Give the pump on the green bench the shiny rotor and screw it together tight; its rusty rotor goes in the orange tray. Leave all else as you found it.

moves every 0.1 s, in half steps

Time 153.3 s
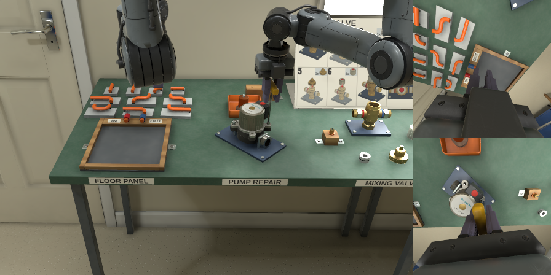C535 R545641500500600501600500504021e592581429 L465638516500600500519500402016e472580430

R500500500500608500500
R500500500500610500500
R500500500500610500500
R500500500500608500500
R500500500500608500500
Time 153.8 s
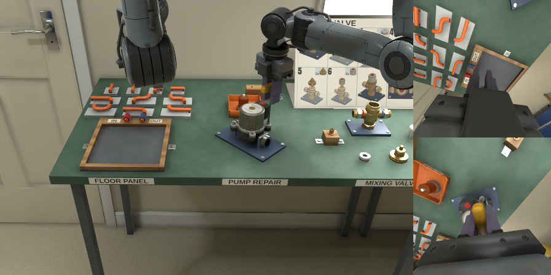C535 R545641500501600500554500416021e598580428 L465638516500600500519500402016e472580430

R500500500500608500500
R500500500500608500500
R500500500500608500500
R500500500500610500500
R500500500500610500500
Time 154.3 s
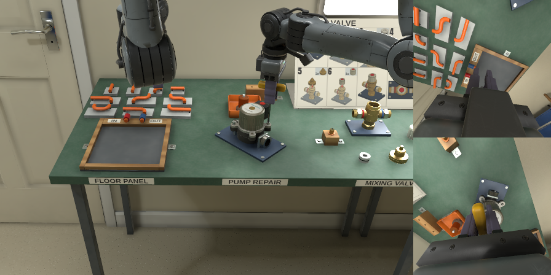C535 R545641500501600500455500411021e602579429 L465638516500600500519500402016e472580430

R500500500500608500500
R500500500500608500500
R500500500500608500500
R500500500500610500500
R500500500500610500500e502504522
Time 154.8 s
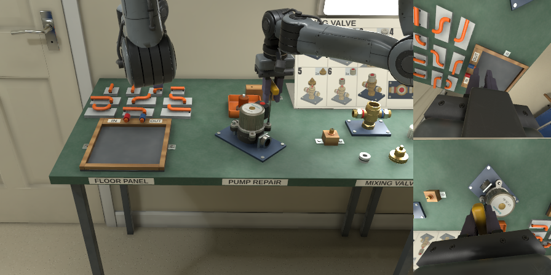C535 R546641500500600499400500495021e603580432 L465638516500600500519500402016e472580430

R500500500500608500500
R500500500500608500500
R500500500500610500500
R500500500500608500500
R500500500500608500500
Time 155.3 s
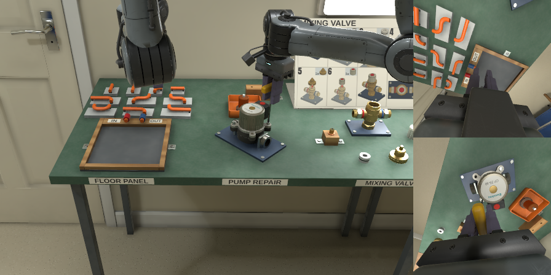C535 R545641499499600500444500583021e603581438 L465638516500600500519500402016e472580430

R499500502500608500500
R499500502500610500500
R500500500500608500500e498504517
R500500500500606500500e501502503
R500500500500590500500e500500496
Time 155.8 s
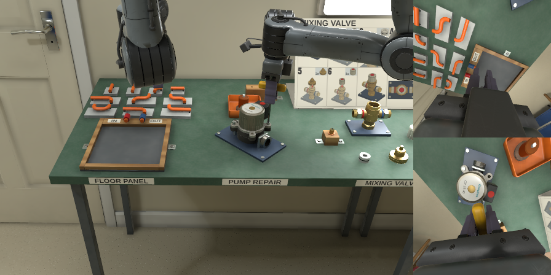C535 R545641500499600500541500591021e603581443 L465638516500600500519500402016e472580430

R500500500501568498500
R500494500e511500506
R500488500500494500500e513498498
R500490500499460502500e507498490
R499496502500434500500e501500482
